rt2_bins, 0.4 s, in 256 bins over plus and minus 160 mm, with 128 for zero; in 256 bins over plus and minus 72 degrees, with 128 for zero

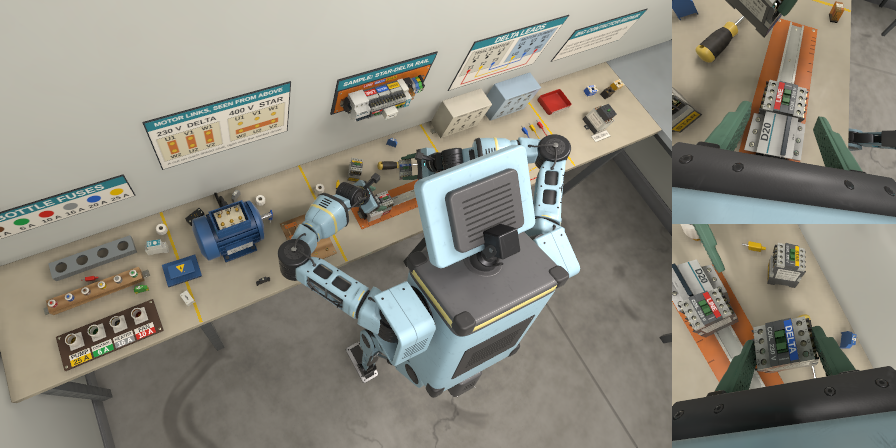R 535 -136 159, 47 37 -80, 88 -29 38, 64. L 479 3 112, 2 -71 -70, -100 -2 0, 75. Base. Camera -41 650 1560, 30 -29 -91, -43 -89 14

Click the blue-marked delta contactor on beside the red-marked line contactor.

0 96 143 105 153 148 155 132 133 157 137 143 114 149 82 128 128 128
